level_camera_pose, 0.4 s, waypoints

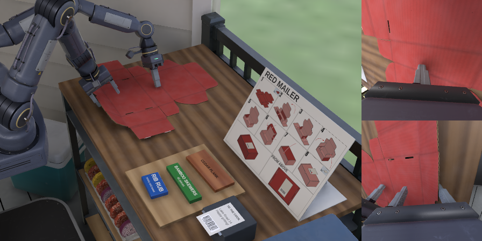R -270 1130 1565, 35 92 19, -81 40 -44, 76. L -87 1168 1708, 23 89 -40, -41 46 79, 0. Base. Camera 2043, 0 62 78, 100 -1 0
R432782641535592519419540456076 L478792677523589460459546579000 B500500500

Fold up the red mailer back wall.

R440767644536591520420541457065 L477797676520590461458544579000
